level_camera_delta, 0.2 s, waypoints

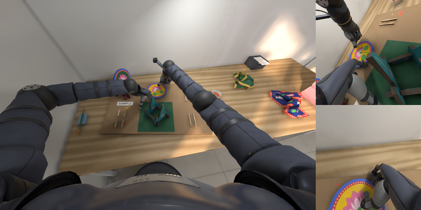R 22 576 601, -41 90 -12, 48 33 81, 27, tips 16 18 107, 16 75 108, 6 44 74, -10 40 66, -22 39 60. L -82 566 422, -7 99 -12, -50 -14 -86, 96, tips 15 12 123, 24 -106 124, 7 -107 126, -10 -40 66, -21 -39 60. Camera 616, 0 82 58, 100 0 0

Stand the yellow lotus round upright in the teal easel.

R497508495500500500501t500500500i500500500m500500499r500500500l500500500 L502507503500500500500t500500500i500500500m500500500r500500500l500500500
